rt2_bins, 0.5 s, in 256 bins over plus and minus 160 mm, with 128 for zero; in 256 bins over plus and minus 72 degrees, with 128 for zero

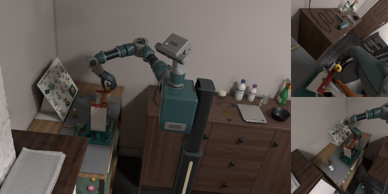R 424 -339 261, -2 -1 -100, -97 -26 2, 21, tips 15 29 124, 24 65 125, 6 66 126, -10 40 66, -22 39 60. Base. Camera 209 1233 1194, -1 -85 -52, -99 -5 10

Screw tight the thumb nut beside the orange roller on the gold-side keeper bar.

0 128 128 128 128 127 82 243 129 133 127 127 128 128 128 123 126 128 128 126 129 128 126 128 128 128
